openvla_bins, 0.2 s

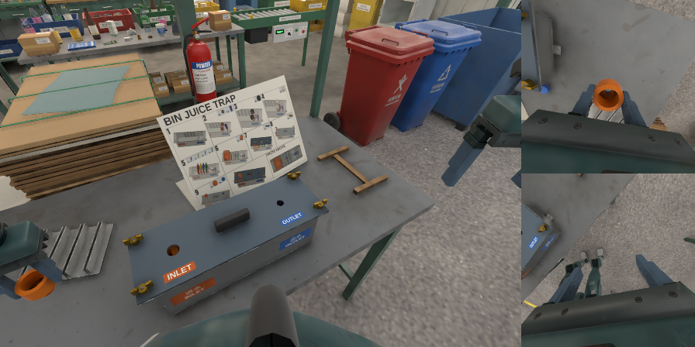R 340 6 361, 1 72 70, 100 2 -3, 96. L -384 186 411, 0 72 70, -88 33 -35, 46. Base. Camera 572, 0 -72 -69

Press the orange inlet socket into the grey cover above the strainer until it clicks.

128 128 128 128 128 128 221 155 107 118 128 128 128 85 128 128 128
